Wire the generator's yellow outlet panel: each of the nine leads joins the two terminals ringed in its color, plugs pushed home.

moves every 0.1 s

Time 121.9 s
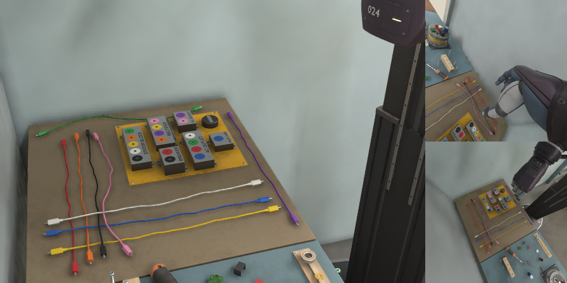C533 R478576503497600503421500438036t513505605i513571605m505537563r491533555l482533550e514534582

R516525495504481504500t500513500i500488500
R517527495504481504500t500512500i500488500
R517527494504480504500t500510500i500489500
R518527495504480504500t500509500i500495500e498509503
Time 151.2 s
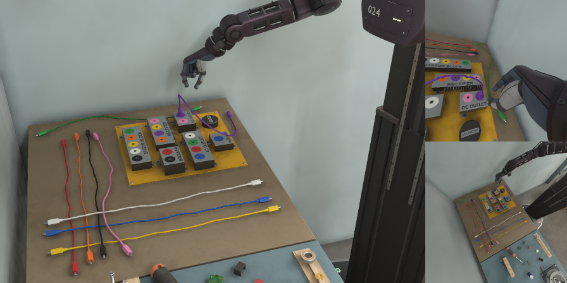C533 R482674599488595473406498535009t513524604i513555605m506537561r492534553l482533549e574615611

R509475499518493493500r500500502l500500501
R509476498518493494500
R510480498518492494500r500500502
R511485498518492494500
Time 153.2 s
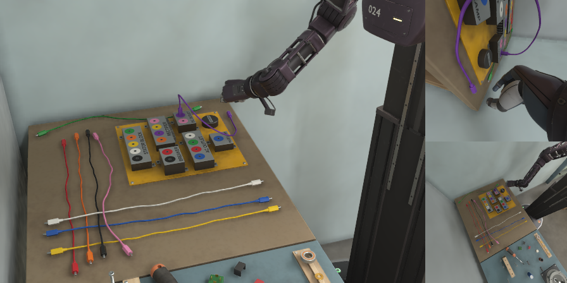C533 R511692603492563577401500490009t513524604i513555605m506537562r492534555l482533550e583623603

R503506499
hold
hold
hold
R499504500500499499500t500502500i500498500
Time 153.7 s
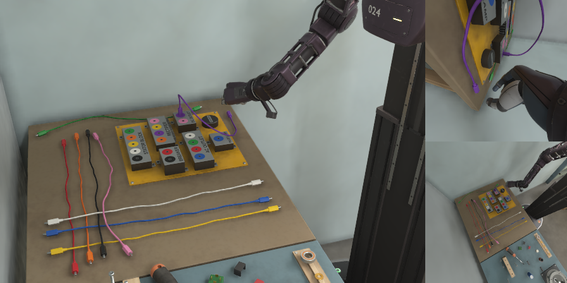C533 R512693603491562578401499489009t513524604i513555605m506537562r492534555l482533550e584624602

R498510500500497499500t500510497i501490497m500500499r500500499l500500499
R497519501500495500500t500504499i500497499m499500500r499500500l500501500
R497524501500494500500t501511497i502490497m500500498r500500498l500501499
R498522500t500499501i500502501m500500501r500500501l500500501
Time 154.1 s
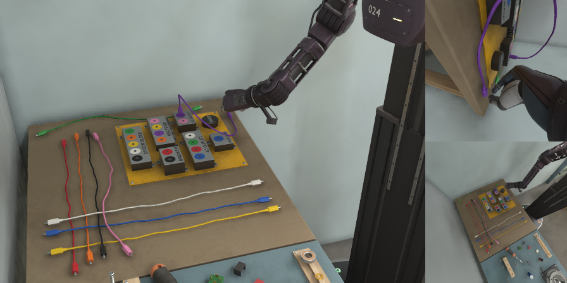C533 R511700604487562578401500483000t513531602i514548603m505537561r492534555l482533549e582626600

R499516499500498500500t501506498i501494498m500500499r500500499l500500499
R499511499500499500500t499492502i498507502m500500502r500500501l500500501
R500508499i498507502m500500501
Rt501492503i499508503
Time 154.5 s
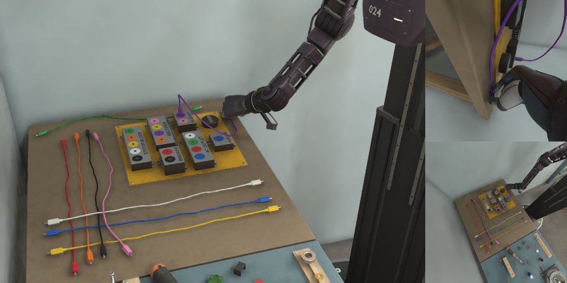C533 R510704604485562577402500481005t512527604i513552605m505537562r492534555l482533550e581628598

Rt501495502i499504502
Rt501498501
R500501500t501500500i499505501
hold
Rt501508500i501494500
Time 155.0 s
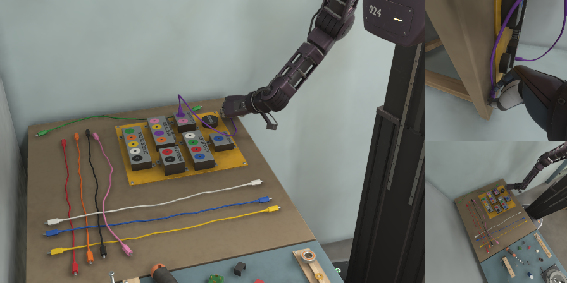C533 R511704604485562577402500481008t512524605i513553606m505537562r492534555l482533550e581628598

hold
Rt501508499i501492499
Rt501508497i502491497
Rt502519493i503481492m500500498r500500498l501500498
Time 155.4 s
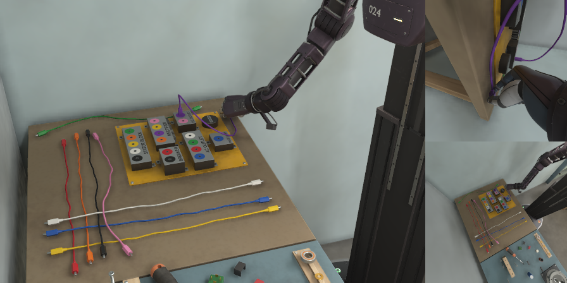C533 R510704604485562577402500481003t512528605i513551607m505537562r492534555l482533550e581628598

Rt504528487i506471485m500500497
Rt504530485i507469483r500500497
Ri507469483m500500497l500500498
Rt504528486r500500498
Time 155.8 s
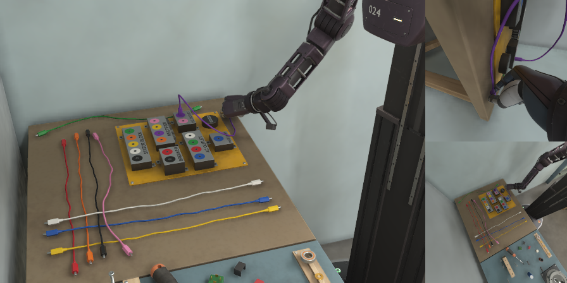C533 R510704604485562577402499481000t512531604i513550606m505537559r492534552l482533547e581628598

Rm500500497r500500498l500500498
Rr500500498l500500498
hold
R501499500t503526487i506471484m500500498r500500498l500501498
R501495500
R499487499499502499500t503525488i506472485m500500498r500501498l500501498e499492510
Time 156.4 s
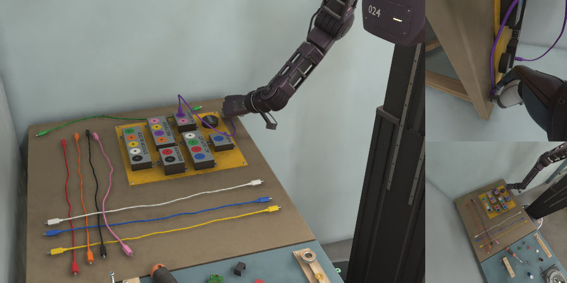C533 R510704604485562577402500481000t512531604i513549606m506537555r492534549l482534544e581628598

R497479497497504499500t502519493i504479491m500500498
R493474495493507499500t501512496i502486495m500500498
R490473494490510499500m500501498r499501499l500501499
R487472494487512499500
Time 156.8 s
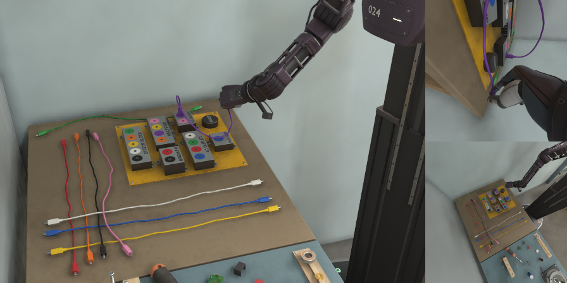C533 R508695603492568573401500489001t513529605i513549606m506537553r492535548l482535543e581624603

R486473493486513499500
R486474493485514500500
R487474493486514500500
R487474492485514501500
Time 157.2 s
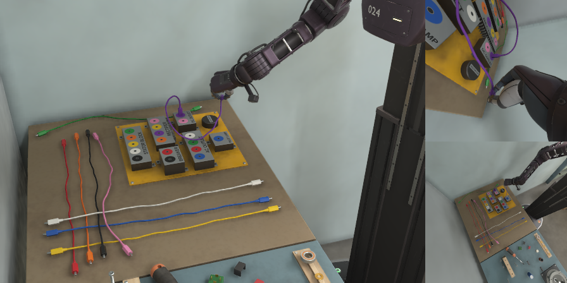C533 R504687600503580560400500505002t513529605i513549606m506538552r491536547l481536543e578622605

R487474492485513502500e491497503
R486475492486514503500e491498502
R486475493486514503500
R486478492486514504500
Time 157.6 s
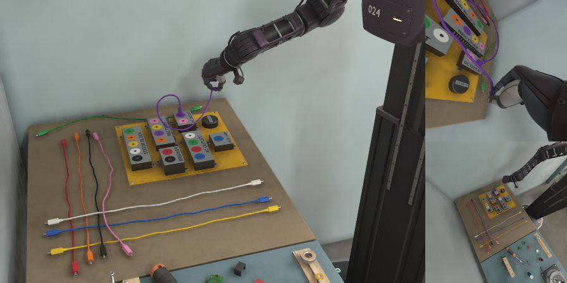C533 R499676597511591540403500525002t513529605i513549606m506538552r491536547l481536543e575621605

R485482492486514504500
R484487490486514505500
R483490490487514506500
R483492490487514507500
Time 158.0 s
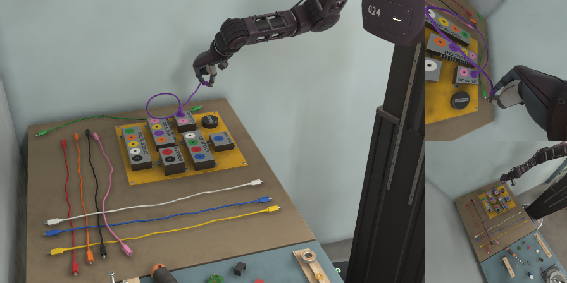C533 R493671593510597520410500543002t513529605i513549606m506538552r491536547l481536543e572624602

R482493489487514507500
R482493489488513508500
R483494489488513508500
R483493489489514509500
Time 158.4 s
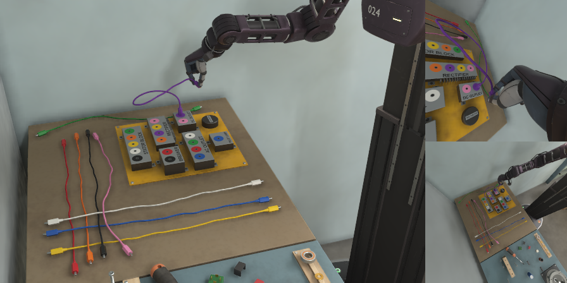C533 R485668589502600502419500558002t513529605i513549606m506538552r491536547l481536543e568629596

R484494489489514510500
R483493488489514510500
R484494489490514511500
R483494488490514511500
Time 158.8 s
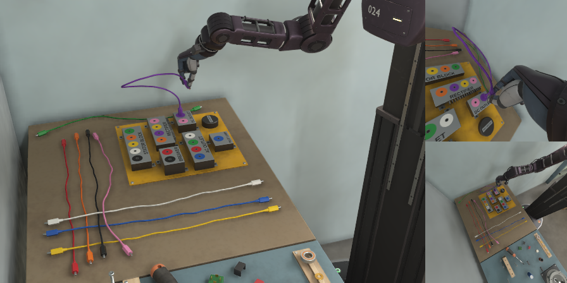C533 R478666584488599488431500573002t513529605i513549606m506538552r491536547l481536543e566634588

R484495488491513512500e494509481
R484497488491513512500
R484502488492514512500
R484511488492514513500
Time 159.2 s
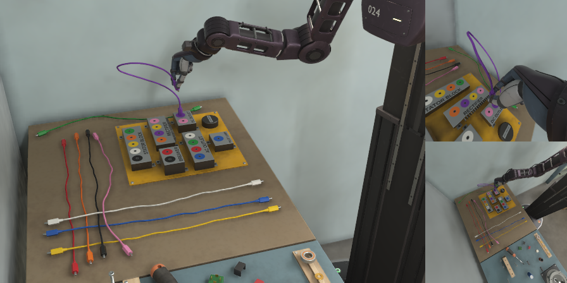C533 R471665580470593480445500584002t513529605i513549606m506538552r491536547l481536543e564638580

R483521487493514513500
R483530487494514513500t500514495i503485494r500501500
R483535487495513513500t500517494i503482493e496508467
R485536487495512513500t501519493i504480492e494504477
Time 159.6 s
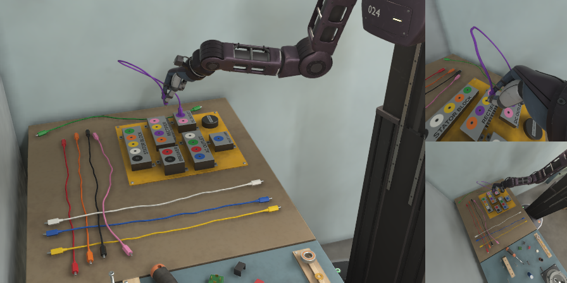C533 R464675575451585480462500593002t513529605i513549606m506538552r491536547l481536543e563642567

R488532488496511511500t501522491i504478490e491501488
R491523491497508508500t502524490i505476489e492499494
R495513495499505505500t502527488i505474487e493499497
R498506498500502503500t501520492i503481491e497499499
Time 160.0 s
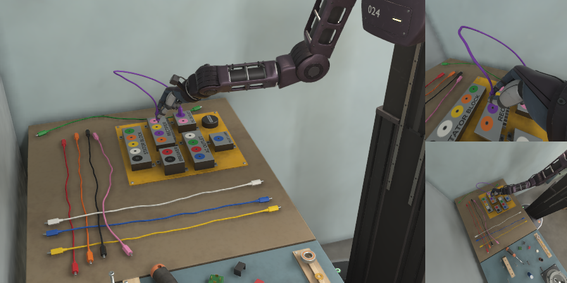C533 R459684572439577482473500596001t512529605i513548606m506538552r491536547l481536542e560642563

R500502499t501513495i502487495
hold
hold
Rt503515496i502488496
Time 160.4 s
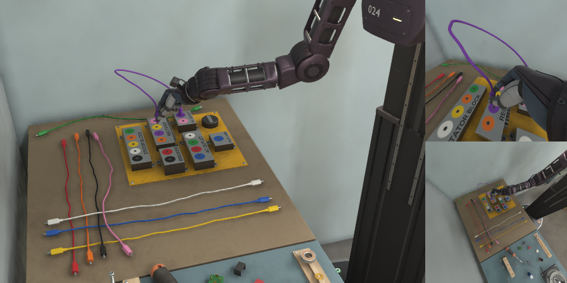C533 R459685572438577483473500596002t511528605i513548606m506538552r491536547l481536542e559642563

hold
hold
hold
hold
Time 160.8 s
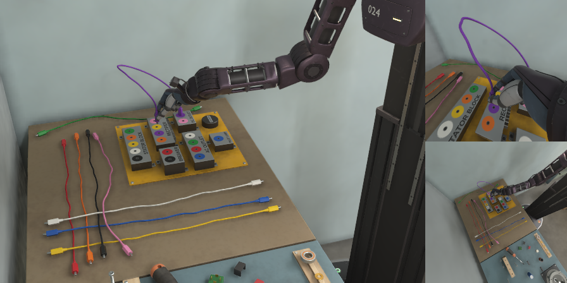C533 R459685572438577483473500596001t512530605i513549606m506538552r491536547l481536542e559642563

hold
hold
hold
hold
